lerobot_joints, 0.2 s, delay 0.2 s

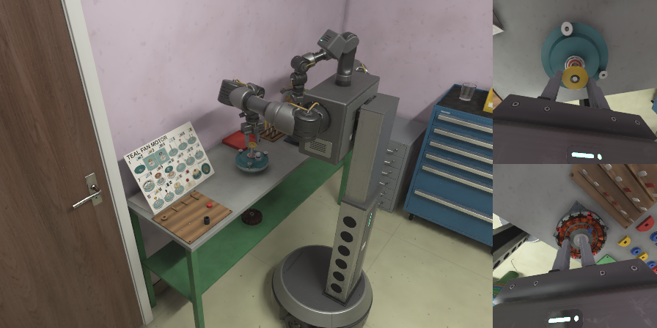R joints 108 53 -119 117 -72 3 -75, 448 -367 185, 0 1 -100, 73 -68 -1, 19. L joints 95 -1 -110 90 -69 5 -27, 491 6 141, 0 0 -100, -47 -88 0, 47. Torso joints 803. Base. Camera -487 1381 1121, 50 -67 -55, -80 -59 0
{"right_j1.pos": 107.6, "right_j2.pos": 53.0, "right_j3.pos": -119.4, "right_j4.pos": 117.5, "right_j5.pos": -71.6, "right_j6.pos": 2.7, "right_j7.pos": -74.7, "right_grip.pos": 17, "left_j1.pos": 95.3, "left_j2.pos": -0.9, "left_j3.pos": -110.5, "left_j4.pos": 89.8, "left_j5.pos": -69.3, "left_j6.pos": 5.2, "left_j7.pos": -27.2, "left_grip.pos": 43, "t1.pos": 803.2, "forward.pos": 0.0, "left.pos": 0.0, "turn_left.pos": 0.0}

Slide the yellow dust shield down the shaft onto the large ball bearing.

{"right_j1.pos": 107.6, "right_j2.pos": 52.9, "right_j3.pos": -119.4, "right_j4.pos": 117.4, "right_j5.pos": -71.6, "right_j6.pos": 2.8, "right_j7.pos": -74.8, "right_grip.pos": 17, "left_j1.pos": 91.9, "left_j2.pos": -1.6, "left_j3.pos": -112.5, "left_j4.pos": 87.2, "left_j5.pos": -67.4, "left_j6.pos": 2.8, "left_j7.pos": -28.9, "left_grip.pos": 38, "t1.pos": 803.2, "forward.pos": 0.0, "left.pos": 0.0, "turn_left.pos": 0.0}
